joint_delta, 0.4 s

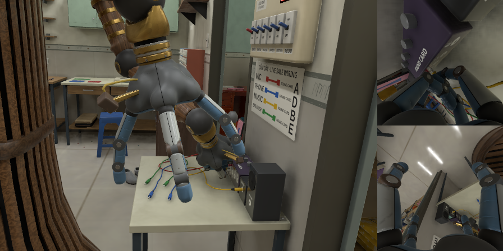R joints 107 76 -128 133 43 -63 -50, 398 -459 1048, 25 0 -97, 1 100 0, 195, tips 0 -110 179, 109 0 179, 0 109 179, -109 0 179. L joints -2 20 -60 65 -21 -87 145, 602 16 816, 42 47 -77, 2 -86 -51, 1, tips 0 -2 166, -27 0 110, 0 -23 168, 15 0 140. Torso joints 613. Base. Camera 356 -945 1248, 11 96 -26, 99 -10 4

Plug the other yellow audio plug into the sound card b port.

Rt500500500i500500500m500500500r500500500 L499502501498501501500499t500486485i501500503m501520486r507500488 B500500500
